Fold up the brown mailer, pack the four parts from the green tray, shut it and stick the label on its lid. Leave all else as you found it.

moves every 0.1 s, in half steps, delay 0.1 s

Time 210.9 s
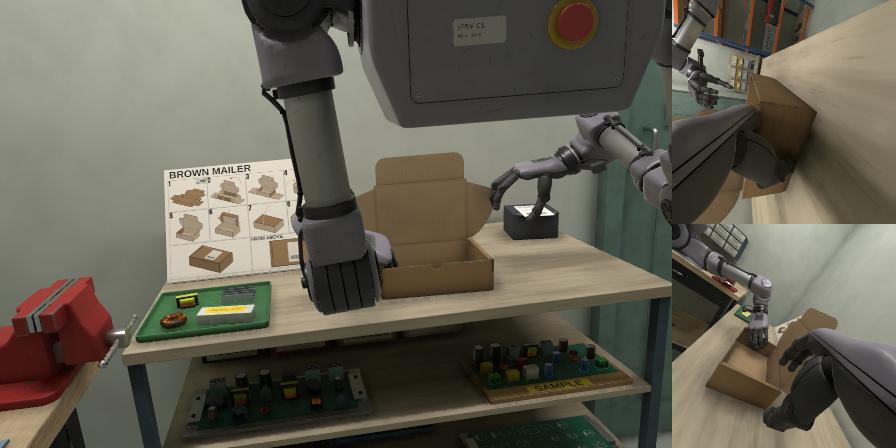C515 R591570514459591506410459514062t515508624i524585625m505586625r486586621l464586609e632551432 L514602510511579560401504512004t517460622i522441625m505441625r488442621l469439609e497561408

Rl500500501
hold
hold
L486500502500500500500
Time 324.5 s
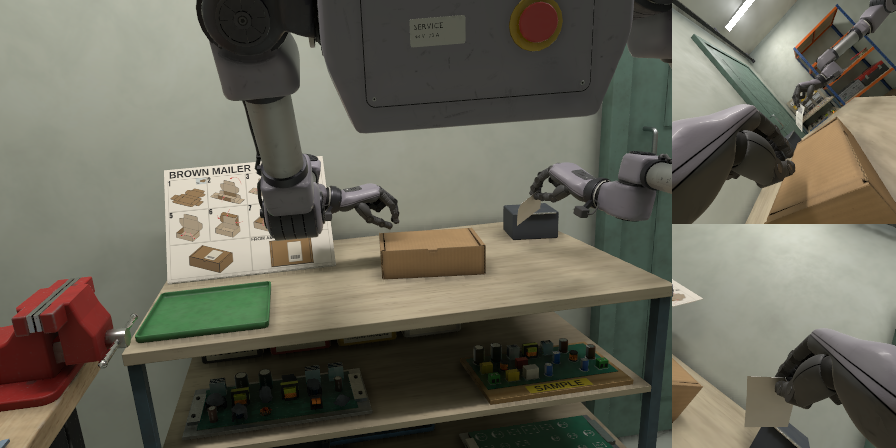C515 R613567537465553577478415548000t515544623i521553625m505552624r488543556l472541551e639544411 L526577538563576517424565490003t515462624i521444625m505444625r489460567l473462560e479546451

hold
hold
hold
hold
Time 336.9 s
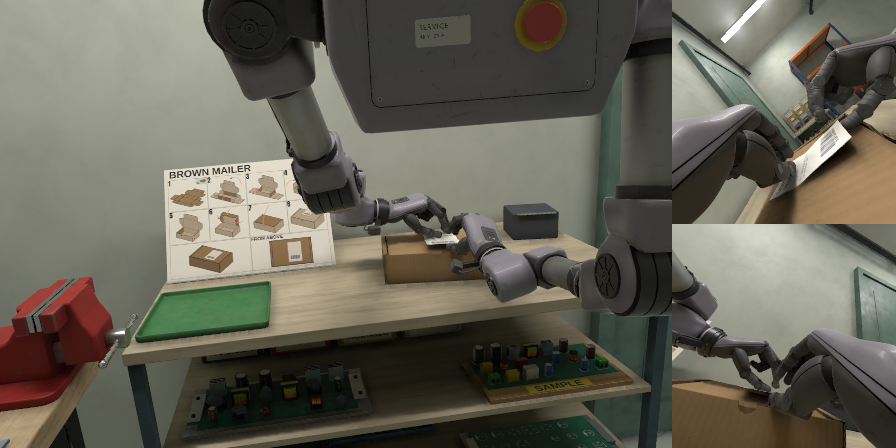C515 R557583514469539587521414546020t516526625i522562625m505562625r489540566l473538560e585560388 L555584537569571512429570498004t516463625i521444626m505444625r489460567l473462560e493538459

R498502498t499502500
Rt499503500 Lt492534501
Rt499504500 Lt493533501
Lt493531501
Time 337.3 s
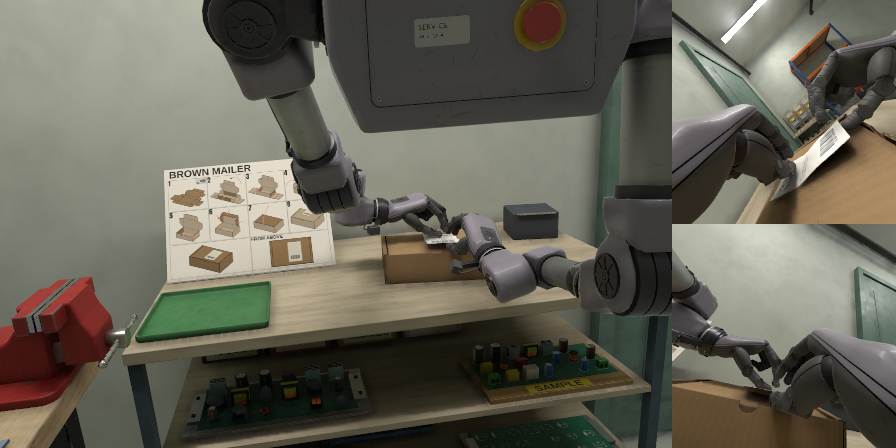C515 R557583514469539587521414546018t515529625i522562625m505562625r489540566l473538560e585560388 L555584537569571512429570498004t516462626i521444626m505444625r489460567l473462560e493538459

Rt500503500 Lt493529501
Lt493527501
R498498498500498500500 L494512496t493525501
R500490494498492496500 L494492498t494523501
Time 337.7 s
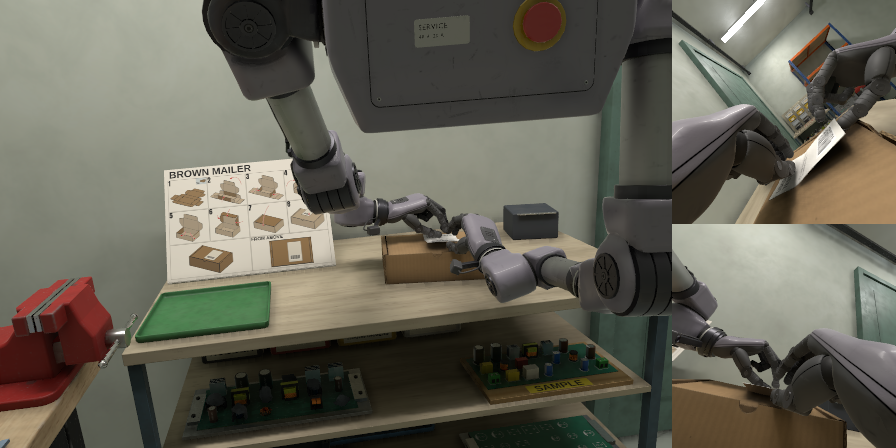C515 R557583514469539587521414546014t515532625i522562625m505562625r489540566l473538560e585560388 L554584536569571512428570498003t515462624i521444626m505444625r489460567l473462560e493538459

R502484490496488492500 L494474498t495521502
R506480492496484488500 L496472498t497516501
R510480496496482488500t500501500i500499500m500499500 L500476498t500505500
R514478502496480486500t500505500i500496500m500496500 L492484496500502502500t504487499
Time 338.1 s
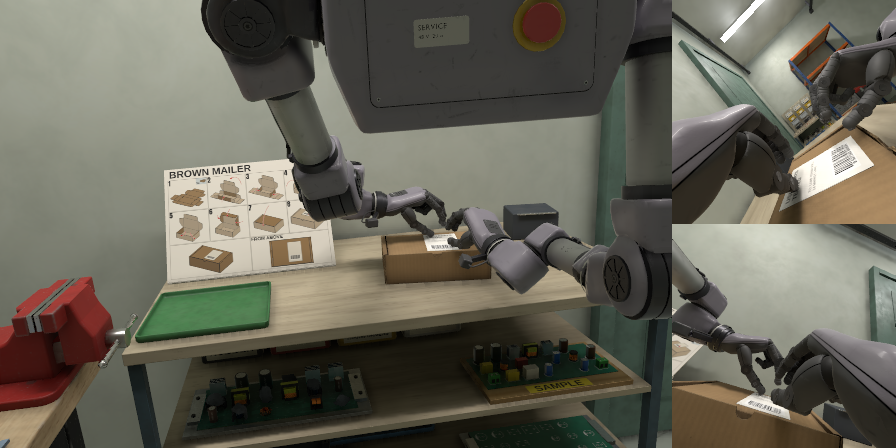C515 R557579513463543582511414550014t515532625i522562625m505562625r489540566l473538560e586559385 L554580536568572512428569498024t510482626i521444626m505444625r489460567l473462560e494540456

R516478504496480484500i500495500m500495500 L478490492502504506500t505482499
R516478504494478482500t500504499i500498499m500498499 L462498486504506510500t504484499
R512482506492468478500t500501500i500499500m500499500 L430500472506508514500t502491499
R508486510490456470500t500502499i500499500m500499500 L398502458506510518500
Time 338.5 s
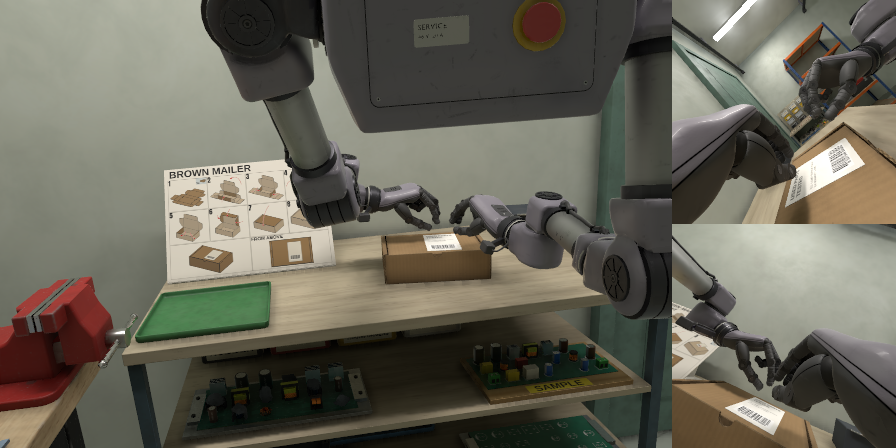C515 R560575513455550574492415553005t516537624i521558625m505557625r489540566l473538560e586559385 L548578534565575511424565502007t514465625i521444626m505444625r489460567l473462560e493543454

R504492518488446462500t500507498i500496499m500496499r500500499l500500499 L402506456506510518500
R502494524486438456500t499500500i500499500m500499500r500500501l500500499 L434506466504510516500
R502494536484432452500t500501500i500499500m500499500r500500501 L462506474502508514500
R498496542484432452500t500504499i500498500m500498499r500500499l500500499 L478506482500508510500
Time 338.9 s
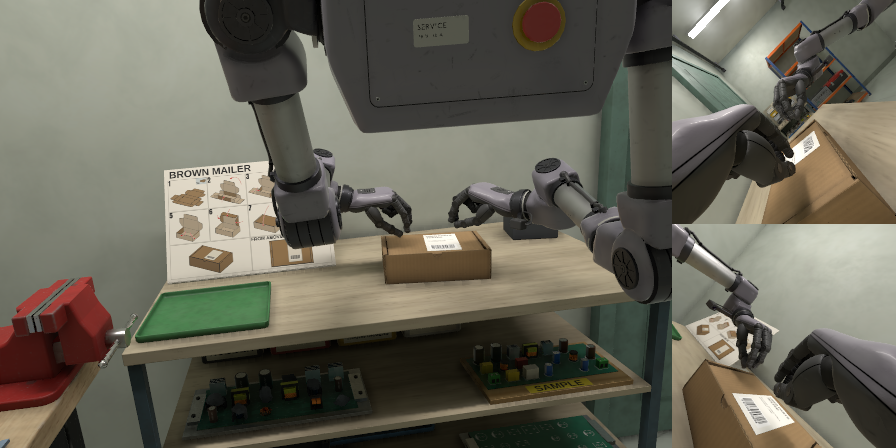C515 R560574516447570548449428547001t515540623i521556625m505555625r489540566l473538559e597561399 L530579525556582511417555510005t515463625i521444626m505444625r489460567l473462560e485549446

R490500550486436454500t500498500i500500501m500501500r500500501l500500501 L486506486
R484504558488440458500t500497501r500500501 L492502496498502502500
R472518572488448464500i500501500m500502501r500500501
R460530582490456470500
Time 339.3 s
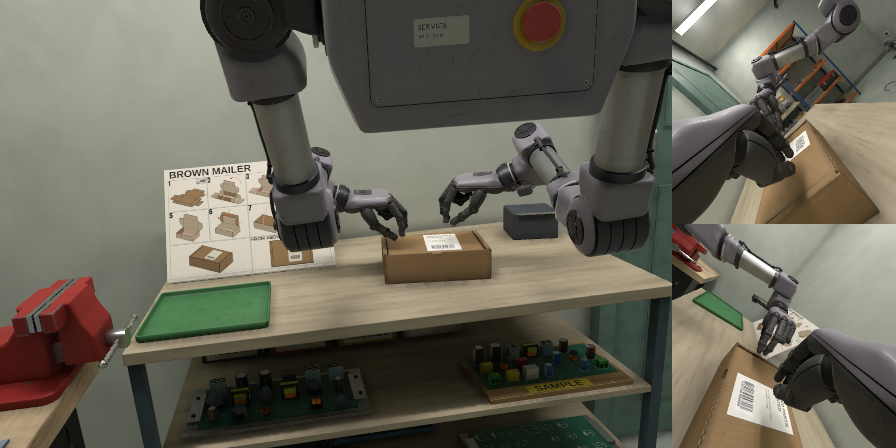C515 R558575526457588519414454521002t515538624i521556626m505556625r489540567l473538560e596556431 L527580523553584509415552511005t515463624i521444626m505444625r489460567l473462560e484550445

R462524564492470478500
R480510530496486488500i500501500
hold
R502504496500500500500 L502502496500500500500
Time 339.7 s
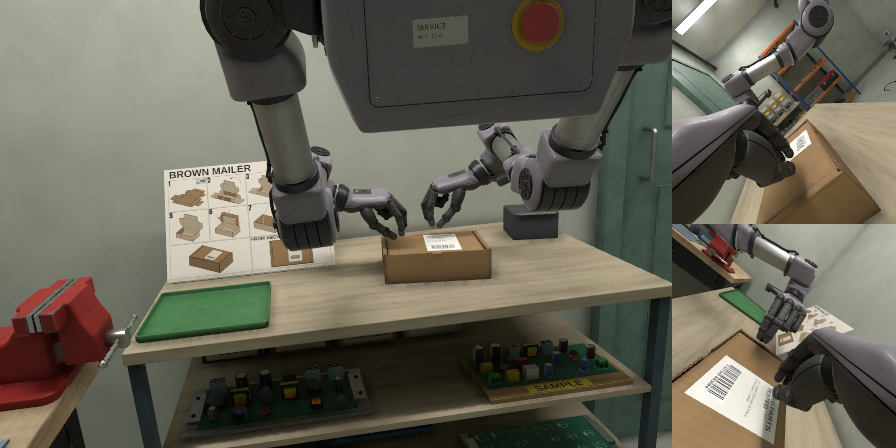C515 R553579536467594508406466507004t515537624i521556625m505556625r489540566l473538560e586544455 L527580524553584509415552511005t515463624i521444626m505444625r489460567l473462560e484550445

hold
R500500502
hold
R494506506 L498512502
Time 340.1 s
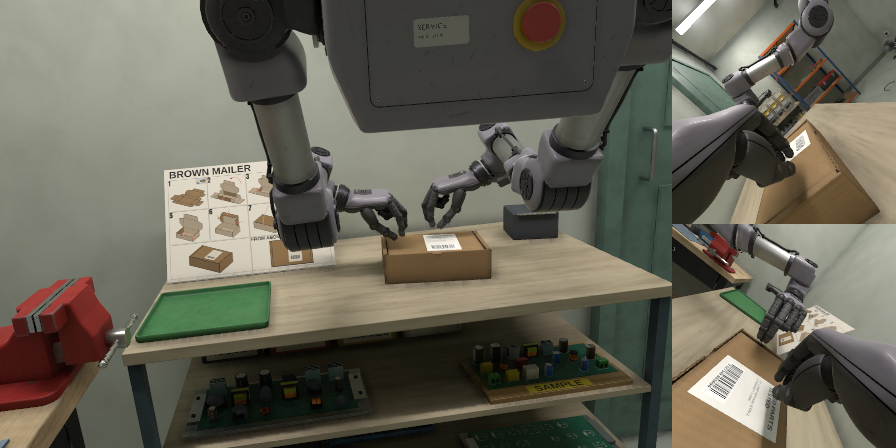C515 R553579536466594508406466507004t515537624i521556625m505556625r489540566l473538560e586544455 L527580523553584509415552511005t515463624i521444626m505444625r489460567l473462560e484550445

R482514518 L492526506502502498500
R478518522 L490532508
R482522516 L494530504
R492522508 L500522500
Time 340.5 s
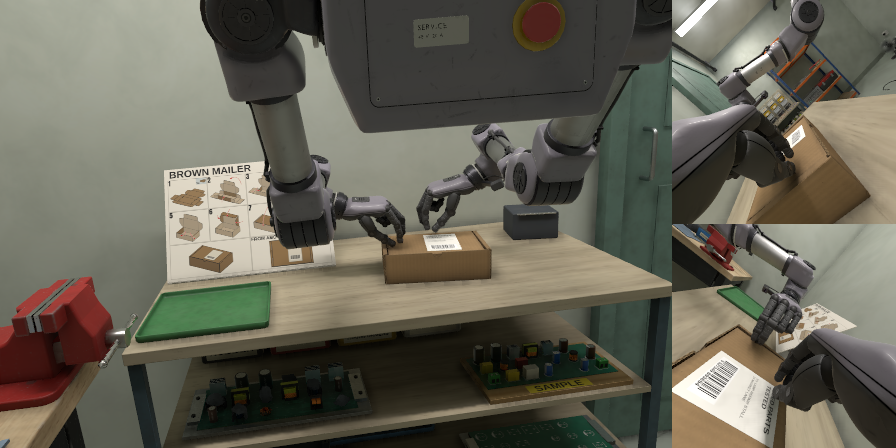C515 R550582539466594507406466507004t515537624i521556625m505556625r489540566l473538560e585542457 L526585525554584509416552513004t515462624i521444626m505444625r489460567l473462560e482549447

R498520502 L502520496
R502518498 L504518496t500505502
R502516496 Lt500508503
R498516480t499497501 Lt500511503
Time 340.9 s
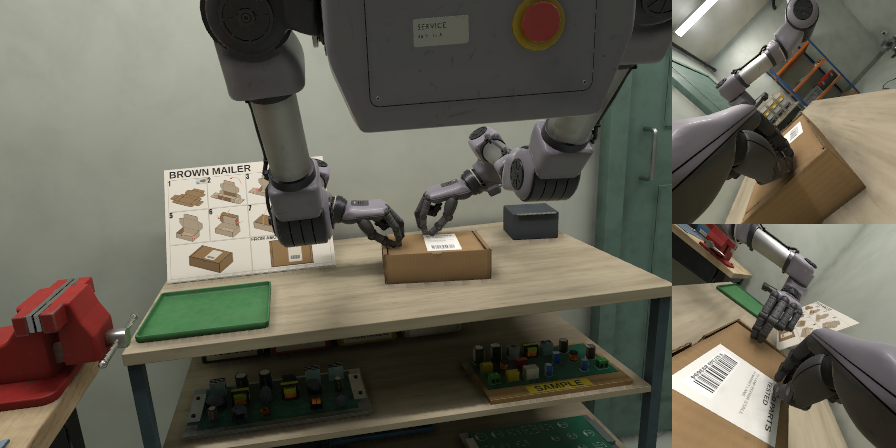C515 R549585541466594508406466507001t516541623i521556625m505556625r489540566l473538560e584541459 L526586525554584510416552513000t515455622i521443626m505444625r489460567l473462560e482549447

R494516460 Lt499513504
R492516438t499494502 Lt499515504
R494514424t501492502 Lt499516505
R496514418t501490503 Lt498518505
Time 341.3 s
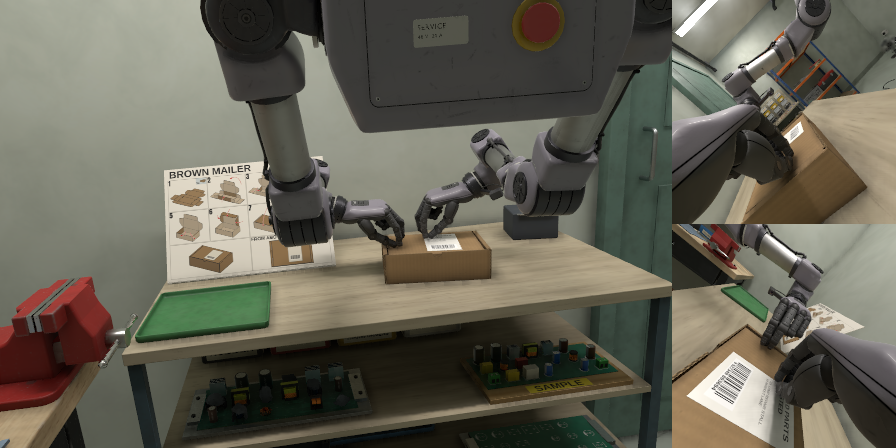C515 R548586533466594509406466507000t513544622i521557625m505556625r489540566l473538560e583545452 L526586525554584509416553513000t516455622i521443626m505444625r489460567l473462560e482549447

R496514420t502489503 Lt498519505
R510514432t502488504 Lt498521504
R532512452t503487504 Lt498522504
R548512480t503485504 Lt498523504
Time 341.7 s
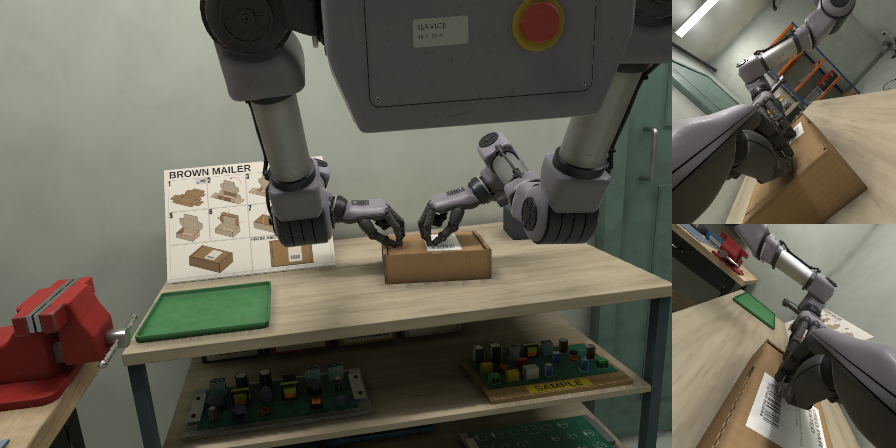C515 R550586520466594509406465507000t515544623i521557625m505556625r489540566l473538560e583554437 L526586525554584509416553513000t516456622i521443626m505444625r489460567l473462560e482549447

R548510504t502483504 Lt498524505
R536510526t501481504 Lt498525505
R524508542t498480504 Lt498526505
R512508550t496478505 Lt498527505
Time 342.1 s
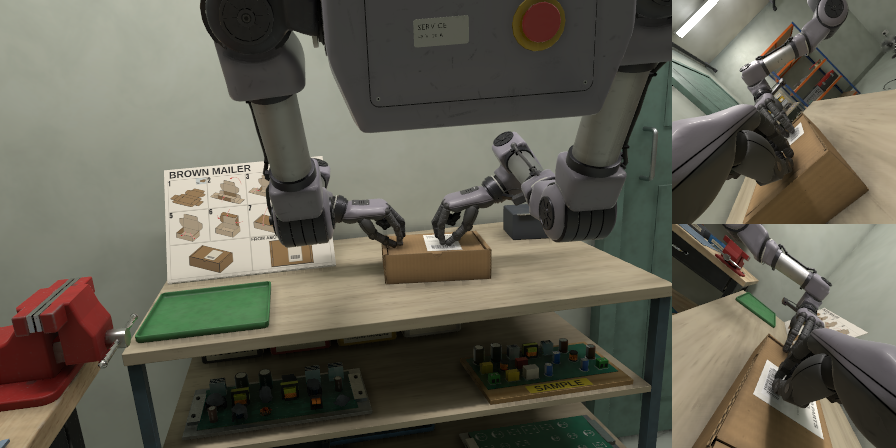C515 R556586523466594508407465507000t521544622i521557625m505556625r489540566l473538560e589553440 L526586525554584510416553513000t515457623i521444626m505444625r489460567l473462560e482549447

R508508556t495477505 Lt498528504
R508508560t494477504 Lt498528504
R508510562t490477504 Lt498529504
R506510546t488477504 Lt498530504
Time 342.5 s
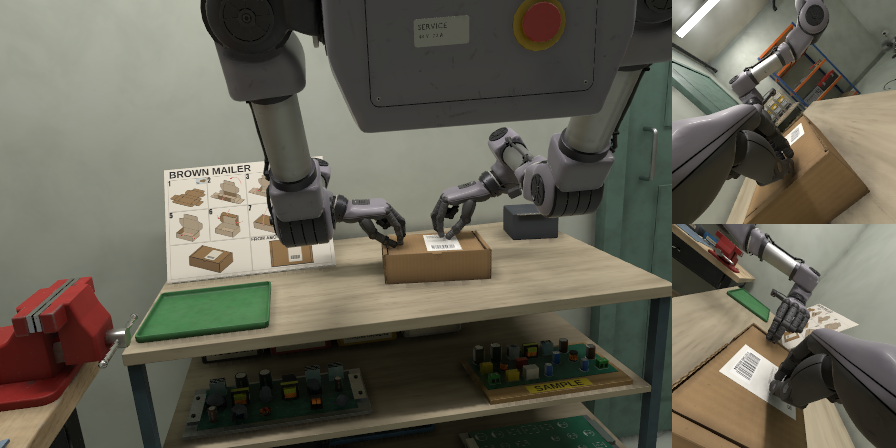C515 R558585535466594507407465507001t522540623i521557625m505556625r489540566l473538560e590546452 L527586525554583510416553513000t515458623i521444626m505444625r489460567l473462560e482549447

R504512520t488478503
R502516502t490478503 Lt497531504
Rt489479502
Rt488479502
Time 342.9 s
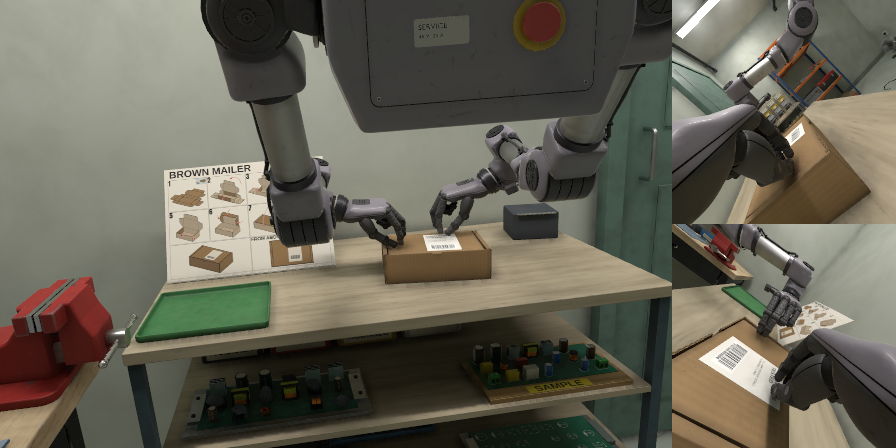C515 R558585540466594507406465507003t519538624i521557625m505556625r489540566l473538560e590541459 L527586525554583510416553513000t516459623i521444626m505444625r489460567l473462560e482549447

R502502498t487479502 L498508494t497531504
R502480498 L498492494t497532504
R504462494500504502500 L496478494498498502500
R508452492500508506500t500497500i500501500m500501500 L494468496496496504500t498526501i500499500
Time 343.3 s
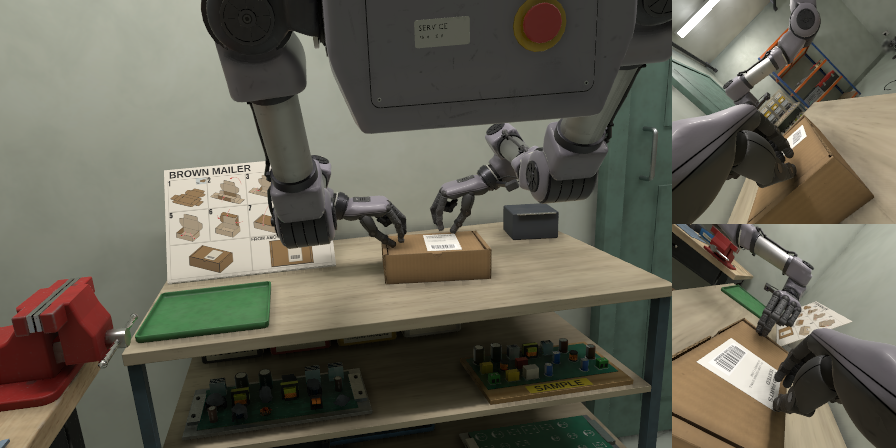C515 R559582540466594508406466507020t507521626i521557625m505556625r489540566l473538560e590541458 L527583525554584509416553513012t514470626i521444626m505444625r489460567l473462560e482549447

R526452482500512508500t507509499i500504500m500504500 L486462496492490504500t500519499i500496500m500496500
R548456470500516510500t508509498i501508500m500508500 L476454498490482504500t501511498i501492500m500493500
R572458454498516512500t507504498i501510500m500510500 L458450498490478504500t501494499i501490500m500490500
R590460440498516512500t503496499i501511500m500511500 L444450498488478504500t501487499i501489500m500489500
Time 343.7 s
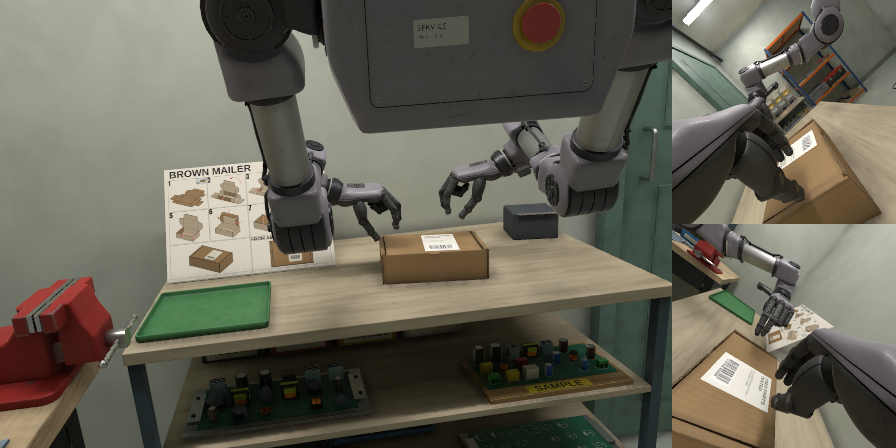C515 R565572535462592511410460516020t513527625i522562625m505562625r489540566l473538560e596546452 L523575524551586509414551502040t514493626i522438625m505439625r489460567l473462560e481551444

R606462430498516512500t501491500i501511500m500511500 L430450500488480504500t501490499i501489500m500489500
R622464420498516512500m500508500 L416446500488478504500i501492500m500491500
R598474434498512510500 L434460498490484504500
R548488466 L470482498496492502500i500498500
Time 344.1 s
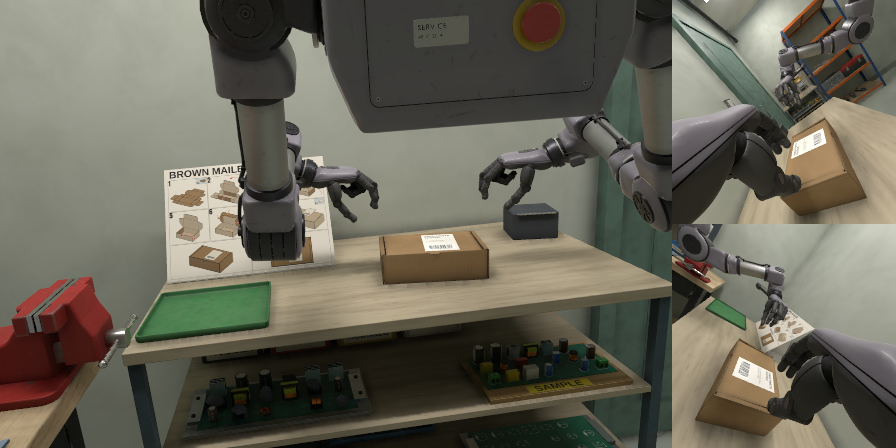C515 R588564521457589515415454527039t515519625i523574625m505574625r489540566l473538560e623548434 L507564524546588510413547484041t515482625i523426625m505426625r489460567l473462560e470552441

hold
hold
L500502500
hold
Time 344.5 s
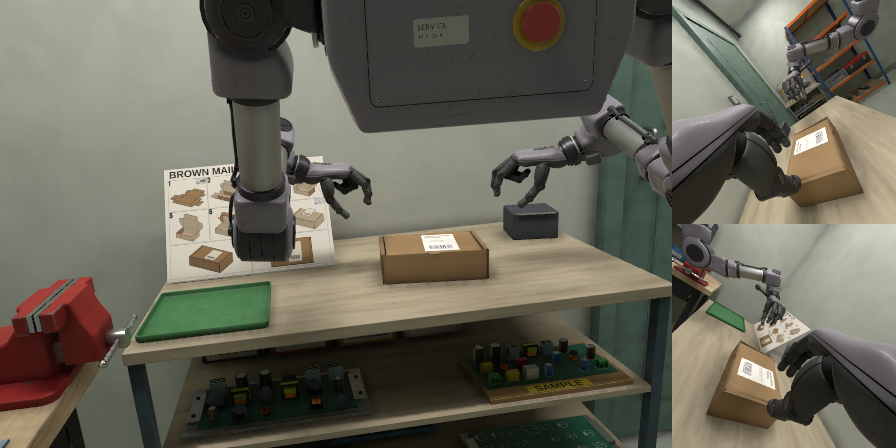C515 R590563519455588515416453528041t515519625i523575625m505575625r489540566l473538560e631545428 L505563524546588510413547482042t515482625i523425625m505425625r489460567l473462560e466552440

hold
R502502500
hold
R502502500
hold
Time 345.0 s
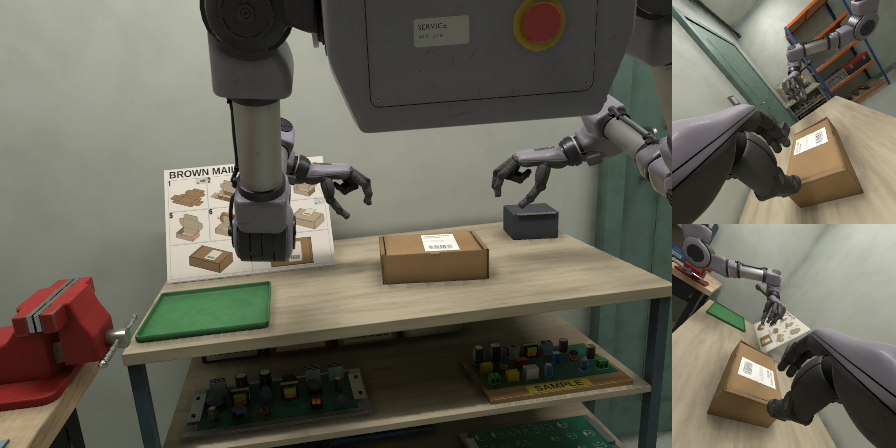C515 R591563519455588515416453528041t515519625i523575625m505575625r489540566l473538560e632545428 L505563524546588510413547482042t515482625i523425625m505425625r489460567l473462560e466552440

hold
hold
hold
hold
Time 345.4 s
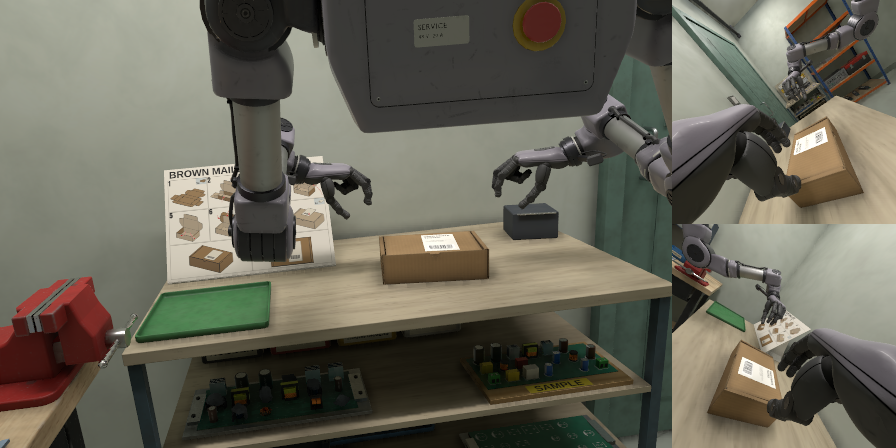C515 R591563519455588515416453528041t515519625i523575625m505575625r489540566l473538560e632545428 L505563524546588510413547482042t515482625i523425625m505425625r489460567l473462560e467552440

hold
hold
hold
hold
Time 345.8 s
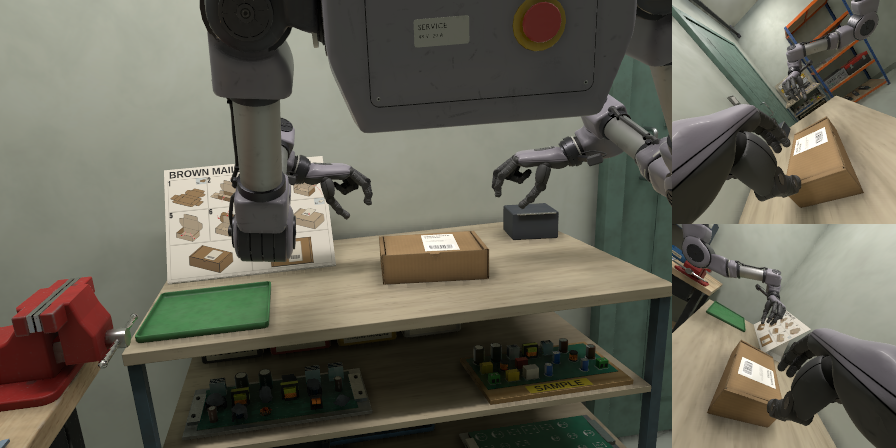C515 R591563519455588515416453528041t515519625i523575625m505575625r489540566l473538560e632545428 L505563524546588510413547482042t515482625i523425625m505425625r489460567l473462560e467552440

done
